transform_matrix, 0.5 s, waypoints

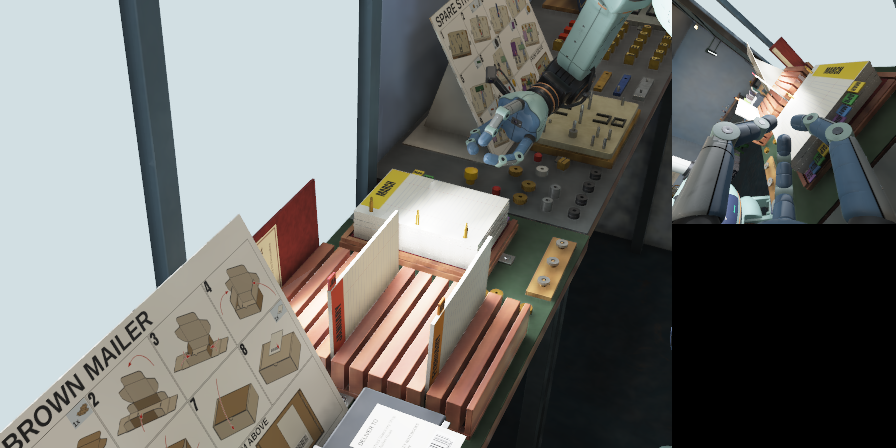R 469 -40 130, 2 99 -16, 17 -16 -97, 19, tips 0 -17 146, 15 9 147, -15 9 146. Base. Camera -257 1132 894, 55 -62 -56, -74 -67 0
matrix: 0.986 0.165 0.016 0.469 0.010 -0.156 0.988 -0.040 0.166 -0.974 -0.155 0.130; gripper: 0.019; thumb: 0.000 -0.017 0.146; index: 0.015 0.009 0.147; middle: -0.015 0.009 0.146
base: 0.000 0.000 0.000

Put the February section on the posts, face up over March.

matrix: 0.767 0.601 -0.224 0.416 0.429 -0.221 0.876 0.030 0.477 -0.768 -0.428 0.188; thumb: 0.000 -0.018 0.146; index: 0.014 0.009 0.147; middle: -0.015 0.008 0.146
